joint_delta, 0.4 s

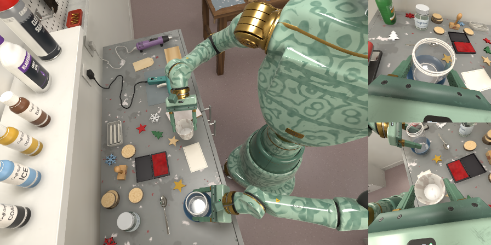R joints -29 35 35 136 -135 89 -55, 322 -347 157, 55 40 -73, 59 -81 0, 69. L joints 59 3 -87 67 43 -25 -150, 523 -172 74, 44 -72 -53, -85 -52 -1, 79. Torso joints 417. Camera 568 -83 833, -34 -36 -87, -55 82 -12

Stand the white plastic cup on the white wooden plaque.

R351337651495541432433498 L500500501501499499501493
